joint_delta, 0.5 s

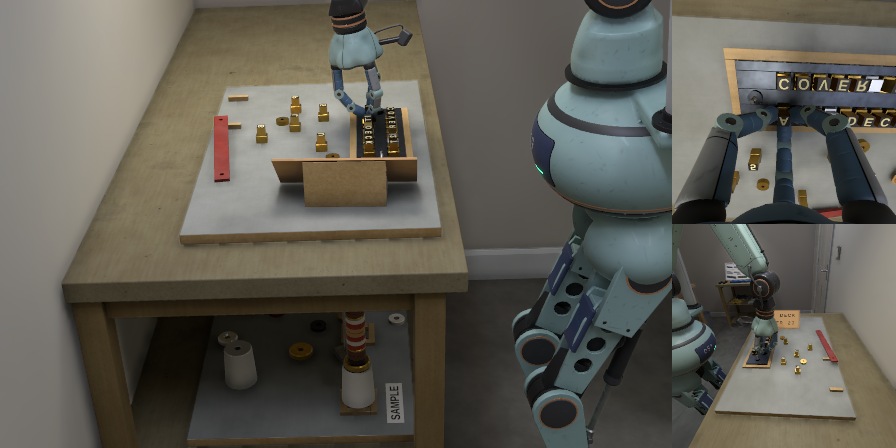R joints 10 31 115 0 38 -73, 395 -76 56, -16 2 -99, 46 89 -6, 10, tips 0 -15 147, 12 7 146, -8 5 145. Torso joints 316. Base. Camera 390 1538 722, 4 -87 -49, -100 -2 -4

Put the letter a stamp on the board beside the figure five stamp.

R500490501501509499490t500504499i495495497m501501499 B500500500
